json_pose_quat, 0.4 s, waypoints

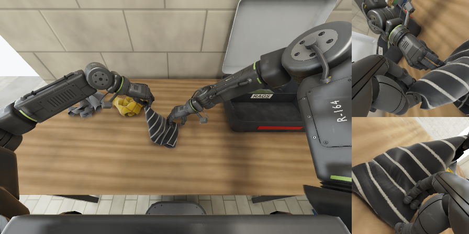R 482 -2 42, 1 10 -99, 3 99 10, 30, tips 13 18 104, 20 61 105, 5 61 105, -8 33 56, -18 33 50. L 503 123 156, 26 -6 -96, -6 99 -8, 0, tips 15 -36 103, 20 -47 106, 5 -44 104, -9 -36 47, -18 -35 43. Base. Head 0 52. Camera 130 2 550, 61 0 -79, 0 -100 0
{"right": {"position": [0.482, -0.002, 0.042], "rotation": [0.003, 0.017, 0.998, 0.052], "gripper": 0.030, "thumb": [0.013, 0.018, 0.104], "index": [0.020, 0.061, 0.105], "middle": [0.005, 0.061, 0.105], "ring": [-0.008, 0.033, 0.056], "little": [-0.018, 0.033, 0.050]}, "left": {"position": [0.503, 0.123, 0.156], "rotation": [0.131, -0.037, 0.990, -0.037], "gripper": 0.000, "thumb": [0.015, -0.036, 0.103], "index": [0.020, -0.047, 0.106], "middle": [0.005, -0.044, 0.104], "ring": [-0.009, -0.036, 0.047], "little": [-0.018, -0.035, 0.043]}, "base": [0.000, 0.000, 0.000], "head": [0.000, 0.907]}

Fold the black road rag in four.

{"right": {"position": [0.482, -0.001, 0.015], "rotation": [0.004, 0.015, 0.998, 0.053], "little": [-0.018, 0.033, 0.049]}, "left": {"position": [0.503, 0.120, 0.149], "thumb": [0.015, -0.052, 0.096], "index": [0.018, -0.036, 0.101], "middle": [0.005, -0.039, 0.101]}}
